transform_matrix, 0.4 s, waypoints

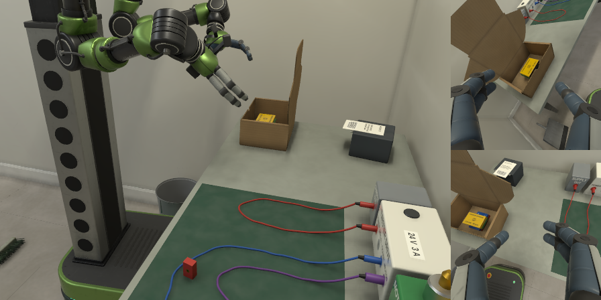R 461 -234 213, 69 18 -71, 26 -97 1, 56, tips 0 -37 145, 12 36 147, -12 36 147. L 401 115 199, 62 -58 -53, -78 -36 -51, 98, tips 0 58 145, 12 -57 147, -12 -57 147. Base. Camera 576 -1110 504, -14 88 -45, 99 17 2
right matrix: 0.680 0.260 0.685 0.461 0.191 -0.966 0.177 -0.234 0.707 0.011 -0.707 0.213; gripper: 0.056; thumb: 0.000 -0.037 0.145; index: 0.012 0.036 0.147; middle: -0.012 0.036 0.147
left matrix: -0.101 -0.777 0.621 0.401 -0.732 -0.364 -0.575 0.115 0.673 -0.513 -0.532 0.199; gripper: 0.098; thumb: 0.000 0.058 0.145; index: 0.012 -0.057 0.147; middle: -0.012 -0.057 0.147
base: 0.000 0.000 0.000

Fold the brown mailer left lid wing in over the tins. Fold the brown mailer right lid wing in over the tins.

right matrix: 0.681 0.260 0.684 0.462 0.188 -0.965 0.180 -0.237 0.708 0.006 -0.707 0.213; gripper: 0.057; index: 0.012 0.037 0.147; middle: -0.012 0.037 0.147
left matrix: -0.099 -0.778 0.621 0.402 -0.736 -0.363 -0.572 0.113 0.670 -0.513 -0.536 0.199
base: -0.010 0.019 0.031
